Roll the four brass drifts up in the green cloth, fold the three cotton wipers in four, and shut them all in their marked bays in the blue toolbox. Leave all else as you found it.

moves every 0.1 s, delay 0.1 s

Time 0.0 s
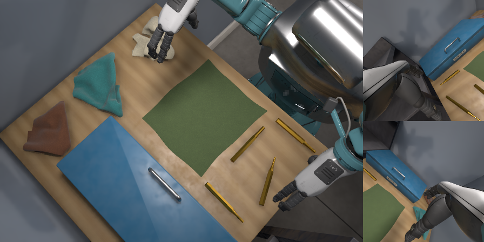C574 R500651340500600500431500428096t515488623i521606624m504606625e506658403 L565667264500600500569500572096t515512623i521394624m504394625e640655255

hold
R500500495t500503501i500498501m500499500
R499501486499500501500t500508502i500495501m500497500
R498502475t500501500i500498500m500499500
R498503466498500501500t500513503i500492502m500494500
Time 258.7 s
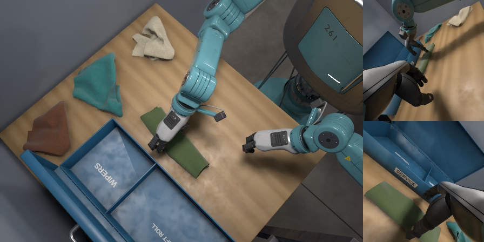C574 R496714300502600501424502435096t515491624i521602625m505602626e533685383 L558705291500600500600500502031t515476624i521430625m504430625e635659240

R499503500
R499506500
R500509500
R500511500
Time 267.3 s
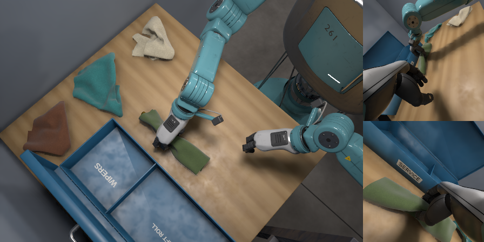C574 R496723300501600500424501435014t516535622i522562624m504565624e536688384 L558705291500600500600500502031t515476624i521430625m504430625e635659240

Rt501513496i499489497m500494498
hold
Rt501514495i500487496m501493498
Rt501515495
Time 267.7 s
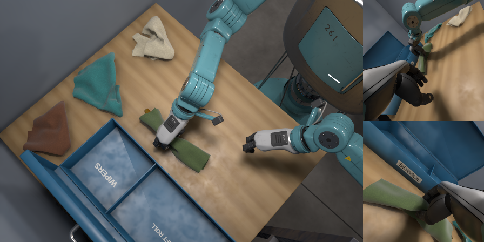C574 R496723300501600501424501435013t516535623i522562625m504564625e536688384 L558705291500600500600500502031t515476624i521430625m504430625e635659240

Rt502517495i499486496
Rt502518494i499486495m500493497
Rt502519493i499485495m500492497
Rt502520492i498484494m500491497
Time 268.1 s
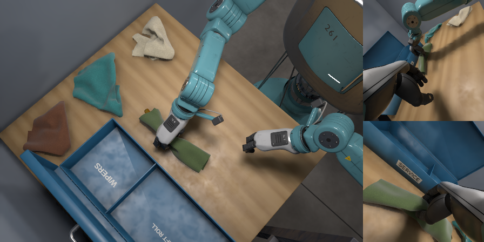C574 R496723300501600501424501435013t516535623i522562625m504564625e536688384 L558705291500600500600500502031t515476624i521430625m504430625e635659240

Rt502521492i498483494
Rt502522491
Rt502523490i500482493m500490496
Rt503525490i500481493
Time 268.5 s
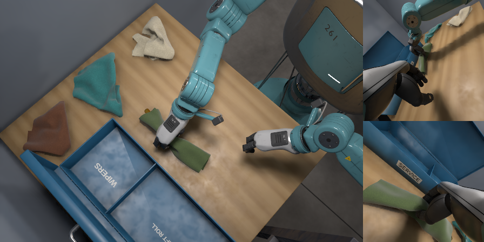C574 R496723300500600500424501435012t515535623i521561625m504563625e536688384 L558705291500600500600500502031t515476624i521430625m504430625e635659240

Rt503525489
Rt503526489i498480492m501489496
Rt503528487i498479491m501488495
Rt503529487i499478491
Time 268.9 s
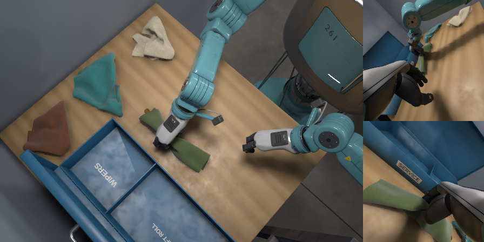C574 R496723300500600500424501435011t515535623i520561625m504562625e536688384 L558705291500600500600500502031t515476624i521430625m504430625e635659240

Rt504530486
Rt504531486i498477490m501488495
Rt503532485m500488495
Ri492480491
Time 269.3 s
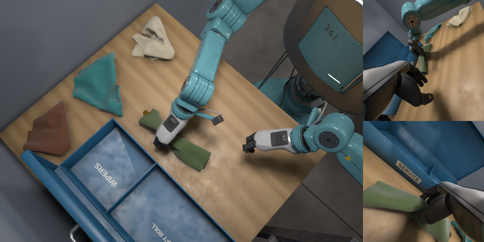C574 R495722300500600500424501435009t516535624i530555624m505561625e536688384 L558705291500600500600500502031t515476624i521430625m504430625e635659240

Rt504533484i490484493m500487495
hold
Ri493481492
Ri494480491
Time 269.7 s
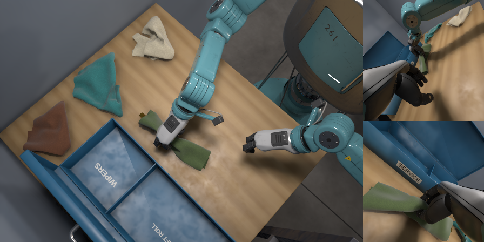C574 R496722300501600500424501435008t514536623i525557625m504562625e536688384 L558705291500600500600500502031t515476624i521430625m504430625e635659240

Rt506532485
Ri494480490m500486494
Ri491482491
Rt506533484i492481491m500486494
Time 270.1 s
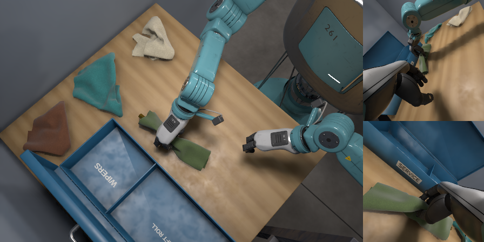C574 R496722300501600500424501435008t513536623i521557625m504561625e536688384 L558705291500600500600500502031t515476624i521430625m504430625e635659240

Ri499478490
hold
Rt506533484
hold
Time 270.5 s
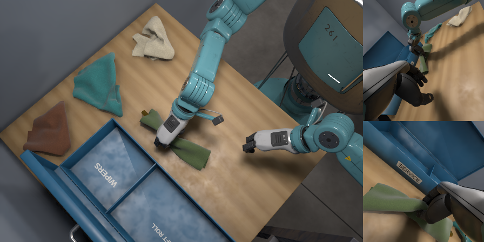C574 R496722300501600500424501435008t513536624i518557625m503560625e536688384 L558705291500600500600500502031t515476624i521430625m504430625e635659240

hold
hold
hold
hold
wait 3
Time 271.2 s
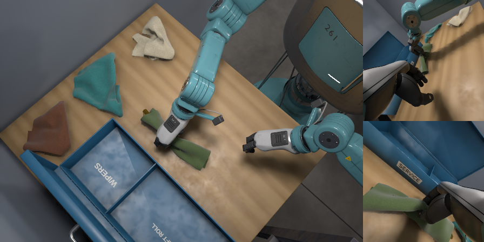C574 R496722300500600500424501435008t513536624i518557625m503560625e536688384 L558705291500600500600500502031t515476624i521430625m504430625e635659240

hold
hold
hold
hold
hold
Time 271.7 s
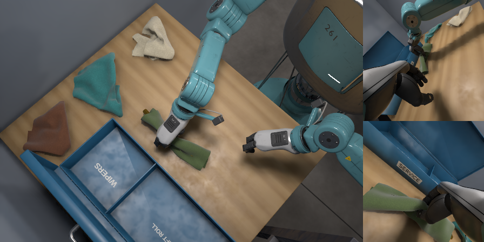C574 R496722300500600500424501435008t513536624i518557625m503560625e536688384 L558705291500600500600500502031t515476624i521430625m504430625e635659240

R500506502
R500505502
R500504502
R501502502
R501501502
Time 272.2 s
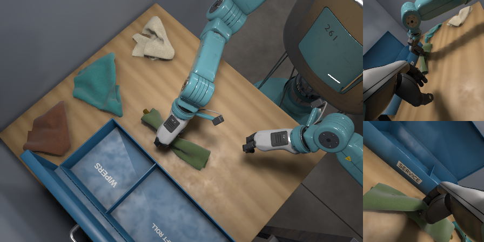C574 R496722300501600501424501435008t513536624i518557625m503560625e536688384 L558705291500600500600500502031t515476624i521430625m504430625e635659240

R501500502
R501499502
R500498501
R500498501t505528487i502480491m501490496
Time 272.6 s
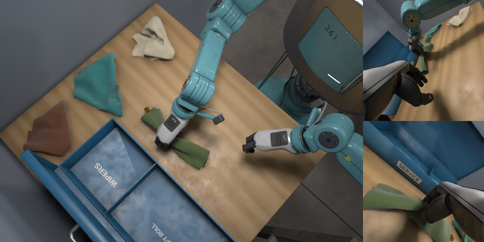C574 R496722300501600501424501435003t514539623i517556625m504557624e535688384 L558705291500600500600500502031t515476624i521430625m504430625e635659240

R500497500t504524490i502483493m501492497
R500496500t503519493i501486495m501494498
R501495500t501515495i499489496m500495499
R501494500t501510497i501491497m500497499
